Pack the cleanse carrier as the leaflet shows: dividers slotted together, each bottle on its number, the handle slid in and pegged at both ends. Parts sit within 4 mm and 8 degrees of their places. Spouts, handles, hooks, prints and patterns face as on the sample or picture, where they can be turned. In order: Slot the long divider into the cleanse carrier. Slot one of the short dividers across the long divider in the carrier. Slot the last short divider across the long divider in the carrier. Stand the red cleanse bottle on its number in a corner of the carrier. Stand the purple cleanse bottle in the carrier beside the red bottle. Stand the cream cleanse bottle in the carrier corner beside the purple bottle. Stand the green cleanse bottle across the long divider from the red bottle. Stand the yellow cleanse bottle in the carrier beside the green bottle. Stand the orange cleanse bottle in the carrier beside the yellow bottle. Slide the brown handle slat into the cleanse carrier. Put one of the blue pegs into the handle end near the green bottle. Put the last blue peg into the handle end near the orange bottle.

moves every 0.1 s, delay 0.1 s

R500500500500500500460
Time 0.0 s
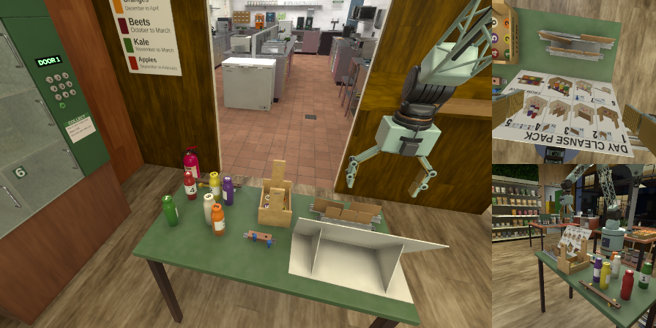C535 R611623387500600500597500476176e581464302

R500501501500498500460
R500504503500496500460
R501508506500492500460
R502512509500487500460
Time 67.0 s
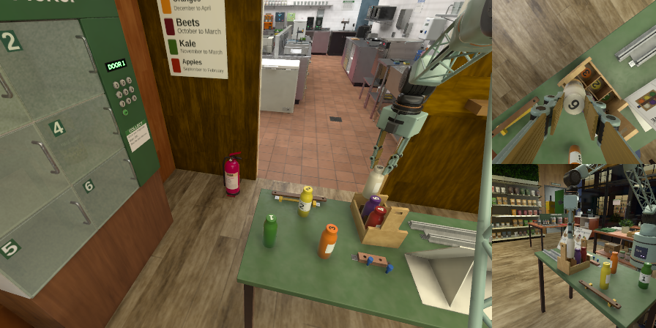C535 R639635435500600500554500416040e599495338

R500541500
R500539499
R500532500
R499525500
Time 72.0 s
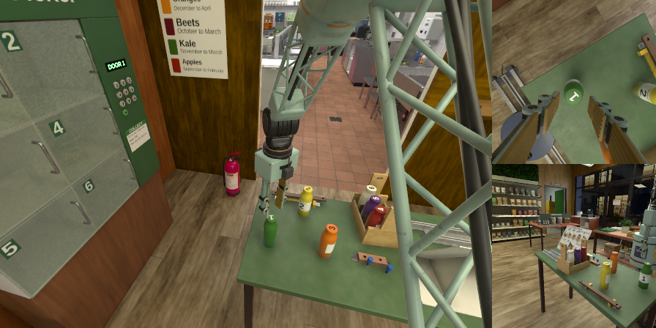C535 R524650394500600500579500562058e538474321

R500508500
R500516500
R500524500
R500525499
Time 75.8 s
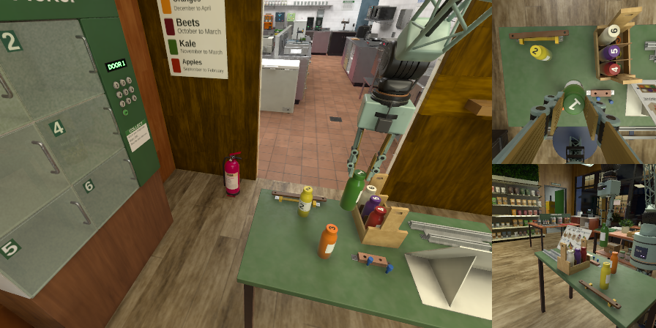C535 R596611397499600500593501463040e573462302

R552485503501515498500
R552485502501515498500
R551485502500515498500
R551485503500515498500
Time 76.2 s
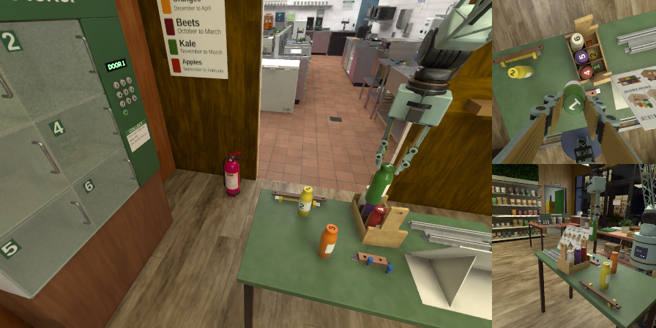C535 R621604398499600500580501440040e583464301

R551485503500515498500
R548486502501514499500
R543490503501513499500
R533500502500513498500
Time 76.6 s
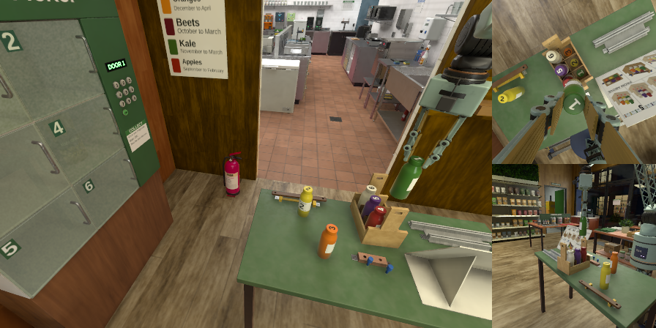C535 R642598399498600500565501424040e592467303

R522510502500511498500
R510514501500508498500
R503510500500505498500
R500505500
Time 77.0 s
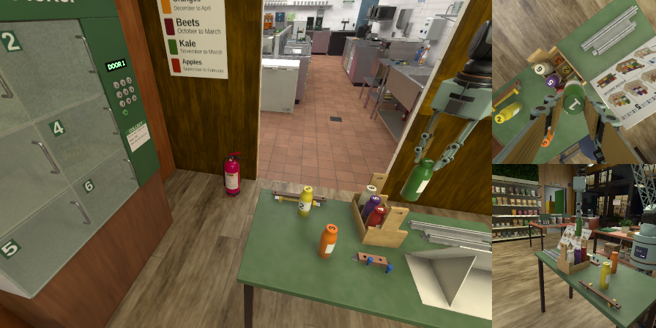C535 R650602400499600500553500415040e598470306

hold
hold
hold
R500506500
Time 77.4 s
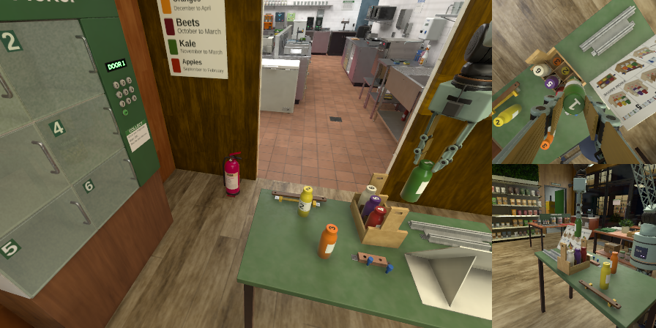C535 R651603400500600500552500415040e598470306

R499514500
R499526500
R499535499500501500500
R500542500
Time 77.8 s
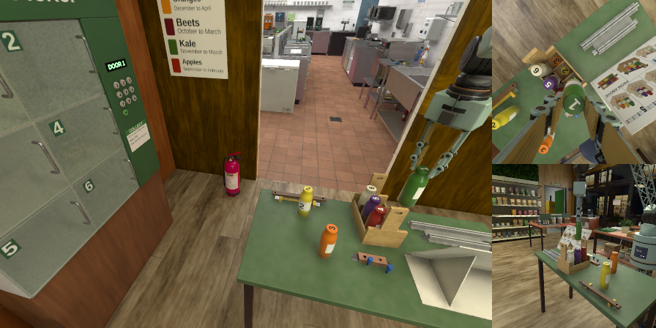C535 R650611400500600500552500415040e599472308

R500543500
R500543500
R500543500
R500543499
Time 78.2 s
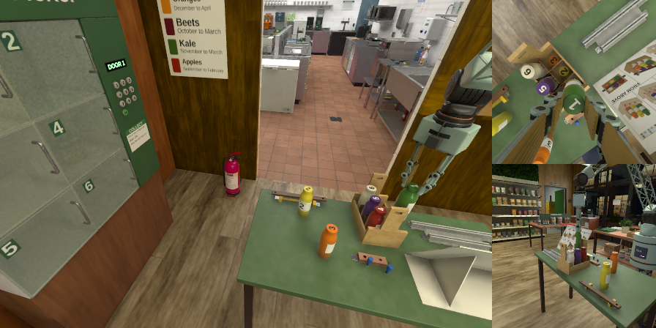C535 R650630400500600500552500414040e603477315

R500543500
R500541500
R500539500
R499532499
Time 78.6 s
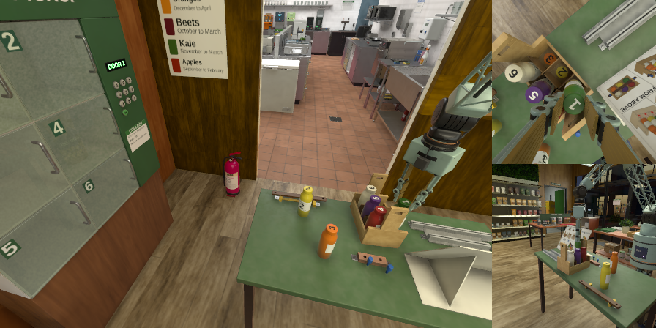C535 R650650400500600500552500414040e607485323

R499525499
R500515500
R500510500
R500506500
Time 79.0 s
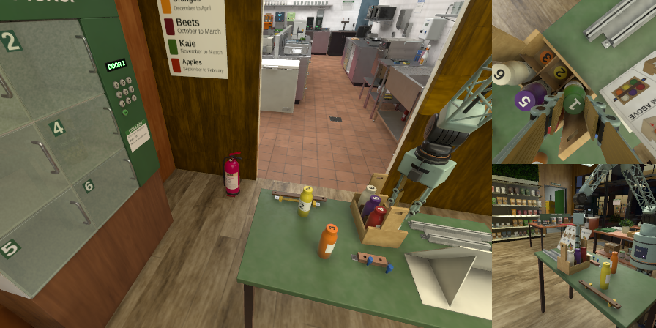C535 R650660400500600500552500414040e610490328

R500503500500500500510
R500501500500500500508
hold
hold
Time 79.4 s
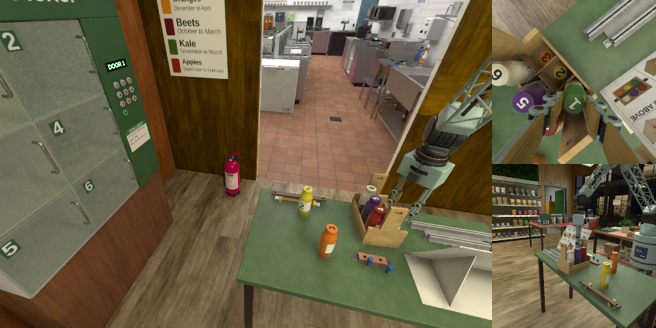C535 R650661400500600500552500414048e611491329

hold
hold
R500492500
R500482500
R500466500
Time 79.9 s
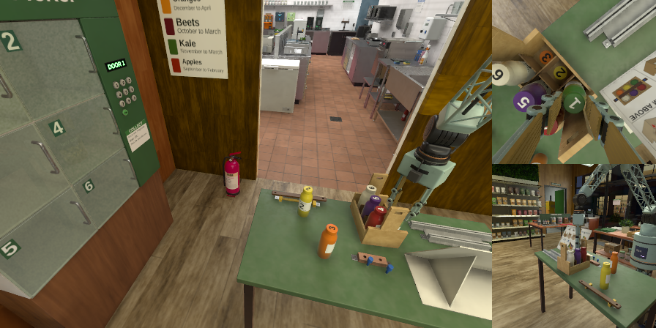C535 R650659400500600500552500414048e610491328

R500455500
R500449500500501501500
R498454501500502501510
R489468505499504500500
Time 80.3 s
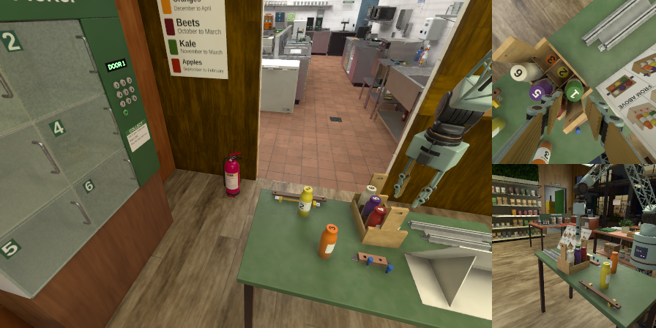C535 R650640400500600501551501414048e606482320

R476482511499506500500
R463498517499507500500
R455508521499507500500
R449512523500507501500
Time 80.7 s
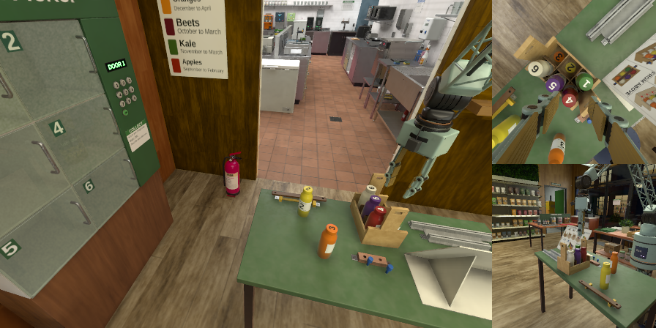C535 R638634405501600500543500410058e599479319

R449512523500507501500
R450512522501508501500
R449512523501508501500
R449512522501507501500
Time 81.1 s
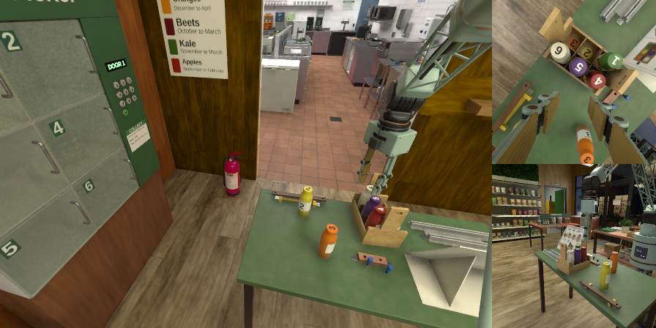C535 R619638414501600500533499406058e588481326

R450512523501507501500
R450512522501507502500
R450512523501507502500
R450511523501507501500
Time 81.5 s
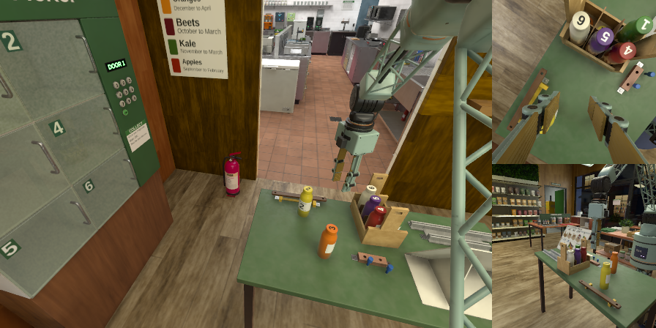C535 R595644424501600499521499402058e577485334

R451512522501507501500
R457511519501507501500
R466508516501505502500
R476506510501503502500
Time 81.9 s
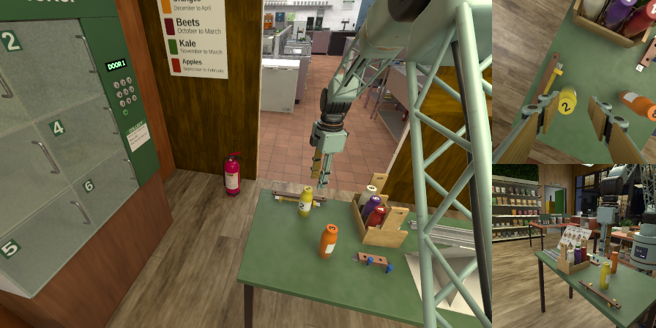C535 R575649433502600499511499401058e566490341

R486504507501502501500
R494501503
hold
hold
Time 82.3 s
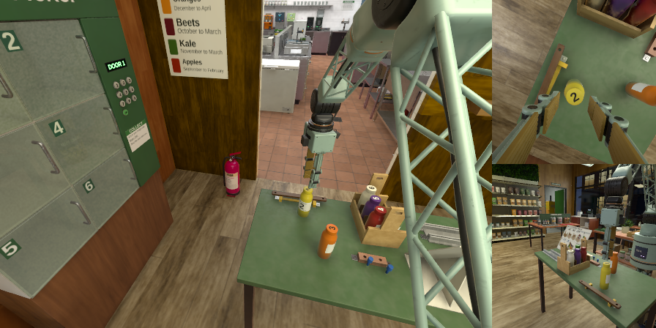C535 R569650436501600499508499400058e562492344

hold
hold
R500500500
R500504500
R500511500
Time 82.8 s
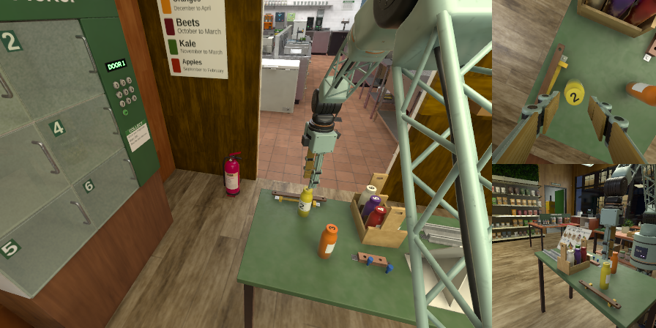C535 R569650436501600500508500400058e563492344

R500519500
R500525499
R500525499
R500519500
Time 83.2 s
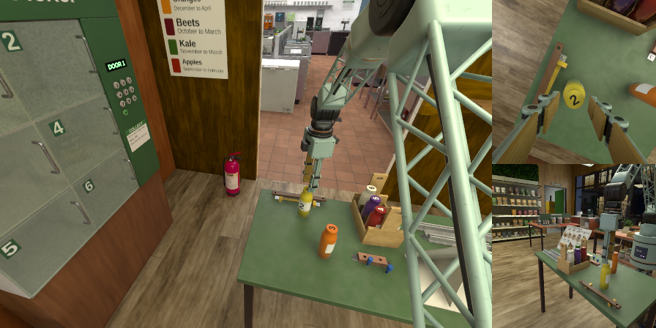C535 R569658436500600500508499400058e563496347

R500510499
hold
hold
hold
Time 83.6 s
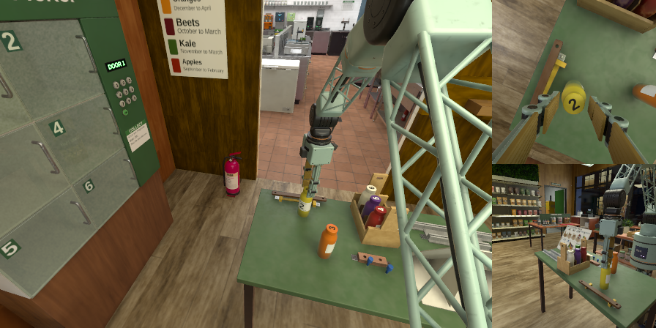C535 R569663435500600500508500400058e563498349

R500501500500500501471
hold
hold
hold
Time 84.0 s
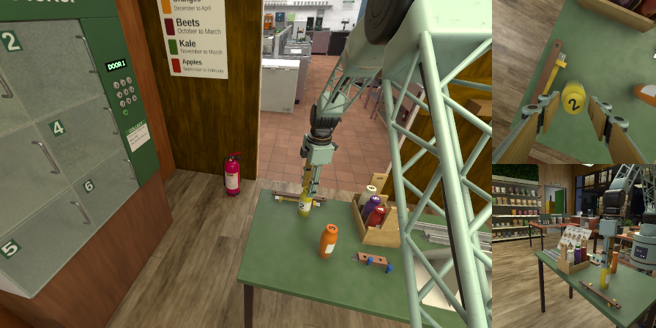C535 R569663435500600500509500400058e564498349

hold
hold
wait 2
R500494500500498500500
R500486500500494500500
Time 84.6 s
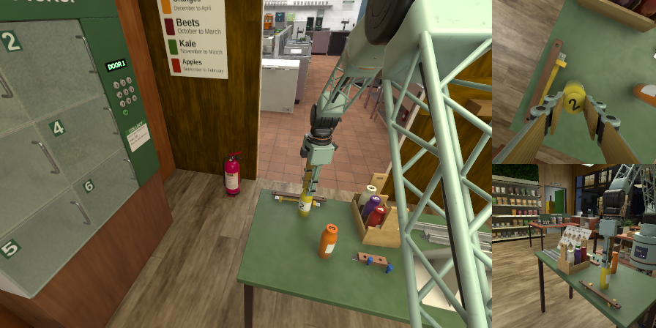C535 R569663435500600500508500400040e564498349

R500473500500489500500
R500465500500484500500
R500458500500482500500
R500456500500481500500
